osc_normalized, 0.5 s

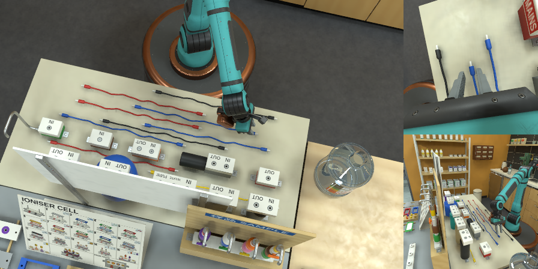R 444 416 830, -9 39 -92, 98 22 0, 27. Base. Camera 1116 418 2494, -32 -10 -94, -43 90 5

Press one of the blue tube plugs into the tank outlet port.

[0.011, 0.008, -0.162, 0.013, 0.004, 0.000, 0.63, 0.000, 0.000, 0.000]
